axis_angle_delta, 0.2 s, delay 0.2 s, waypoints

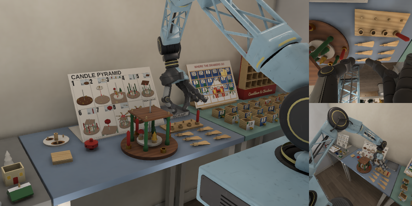R 725 -170 135, -30 -4 -95, -5 -100 6, 29, tips 0 -28 176, 30 125 157, 0 25 178, -30 123 159. Camera -199 604 534, 78 -54 -30, -56 -83 3

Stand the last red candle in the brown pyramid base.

position: 0.8 -3.5 -0.1; rotation: 0.01 -0.05 1.00 42.8; gripper: 2.9; thumb: 0.0 0.0 0.0; index: 0.0 0.0 0.0; middle: 0.0 0.0 0.0; ring: 0.0 0.2 -0.2
